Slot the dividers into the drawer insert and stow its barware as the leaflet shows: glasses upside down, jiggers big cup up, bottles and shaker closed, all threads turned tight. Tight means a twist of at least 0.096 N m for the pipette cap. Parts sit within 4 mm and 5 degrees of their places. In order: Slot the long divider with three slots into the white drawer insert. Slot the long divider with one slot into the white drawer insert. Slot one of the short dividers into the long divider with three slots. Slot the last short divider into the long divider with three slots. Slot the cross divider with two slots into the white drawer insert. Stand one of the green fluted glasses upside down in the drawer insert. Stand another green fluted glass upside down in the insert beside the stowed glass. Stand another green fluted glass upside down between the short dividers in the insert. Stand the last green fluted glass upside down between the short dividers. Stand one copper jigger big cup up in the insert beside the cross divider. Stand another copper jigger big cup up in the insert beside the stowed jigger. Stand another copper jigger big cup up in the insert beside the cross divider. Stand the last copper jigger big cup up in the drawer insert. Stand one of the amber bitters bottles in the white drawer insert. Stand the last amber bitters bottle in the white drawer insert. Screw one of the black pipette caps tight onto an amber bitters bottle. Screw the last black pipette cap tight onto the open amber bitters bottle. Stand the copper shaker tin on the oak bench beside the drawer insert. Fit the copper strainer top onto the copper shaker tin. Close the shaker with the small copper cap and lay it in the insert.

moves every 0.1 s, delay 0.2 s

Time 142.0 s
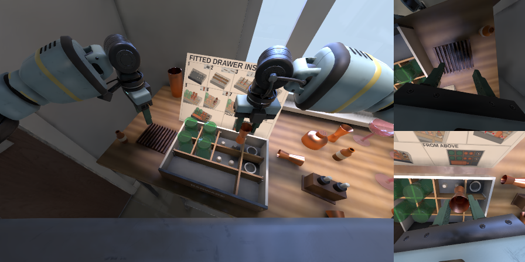C552 R540596319500600500600500493040e610546286 L451595334493600498435497576067e394549287 E500552

hold
hold
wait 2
R500512501500500501500
R500523501
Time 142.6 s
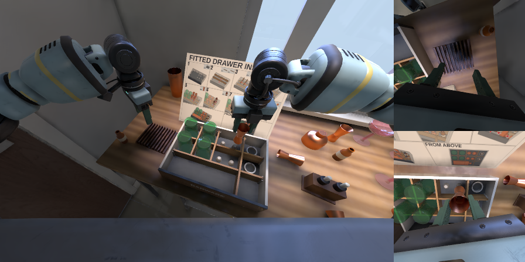C552 R539597320500600500600500493040e609546287 L451594334493600498435497576067e394549287 E500552

R501525501500500501500
R500520501
R500516500
R500513499
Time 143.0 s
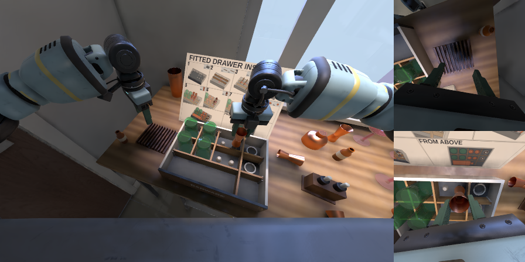C552 R539606320499600500600501493040e610551286 L451594334493600498435497576067e394549287 E500552

R500509500
R500507500
hold
R500501500
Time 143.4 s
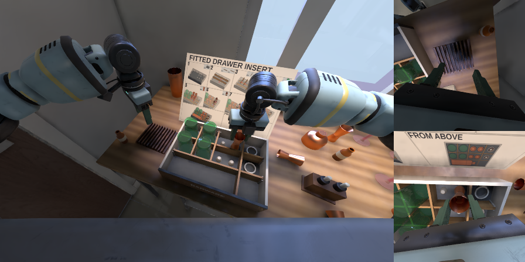C552 R539610320499600500600501493040e610553286 L451594334493600498435497576067e394549287 E500552

hold
hold
R500500500500500500512
hold
hold
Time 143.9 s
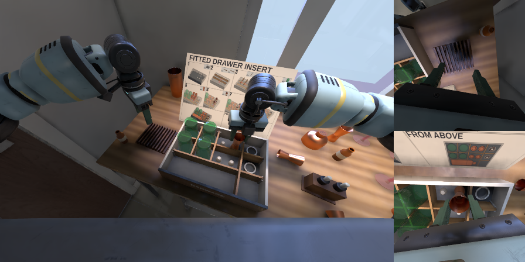C552 R539611320499600500600501493041e610554286 L451594334493600498435497576067e394549287 E500552

hold
R500492500
R500476500
R510469501500502500512
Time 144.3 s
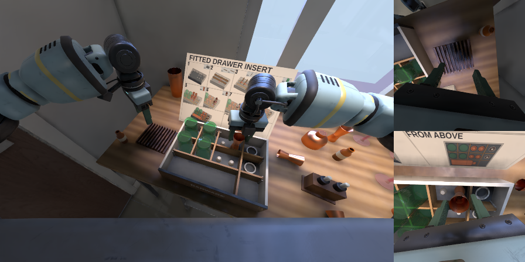C552 R539611320499600500600501493052e610554286 L451594334493600498435497576067e394549287 E500552

R527473503500505500500
R543483504500507500500e526489480
R552492506500508500500e532493473
R554498506500509500500e528498473
